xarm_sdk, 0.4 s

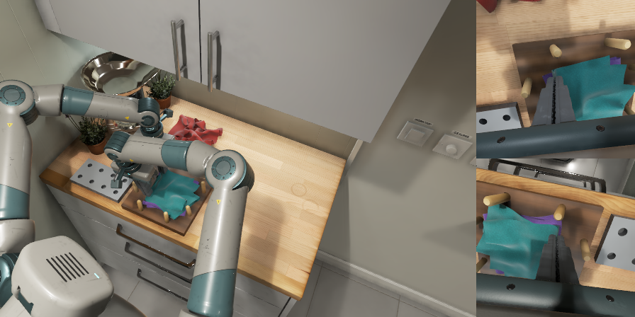R 495 174 61, 11 -10 -99, -3 99 -10, 2. L 599 178 62, -4 -11 -99, 5 -99 11, 2. Base. Camera 17 -306 1092, 57 20 -79, 41 -91 6
right.set_servo_cartesian([495.4, 174.4, 61.5, -174.0, 6.2, -177.3])
right.set_gripper_position(13)
left.set_servo_cartesian([598.8, 178.3, 61.9, 173.9, 2.8, 2.5])
left.set_gripper_position(15)
base.move(0.0, 0.0, 0.0)

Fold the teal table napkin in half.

right.set_servo_cartesian([494.6, 160.5, 75.2, -174.8, 7.5, -177.4])
right.set_gripper_position(20)
left.set_servo_cartesian([597.8, 164.4, 75.5, 174.7, 1.4, 2.5])
left.set_gripper_position(33)
base.move(0.0, 0.2, 0.0)
